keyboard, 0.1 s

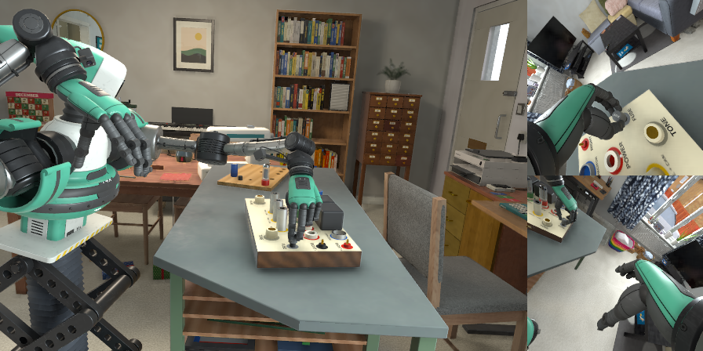R -240 147 619, 1 100 0, 99 -1 -15, 96, tips 15 -12 123, 21 106 124, 4 106 125, -13 107 122, -28 104 102. L 90 350 861, -1 100 0, -7 0 100, 15, tips 17 -31 124, 24 -62 125, 6 -61 125, -10 -41 57, -22 -41 51. Base. Camera 433, 1 24 97, 100 -5 0

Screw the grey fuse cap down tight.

L> w1 z2 index 0 -2 0 middle 0 -1 0
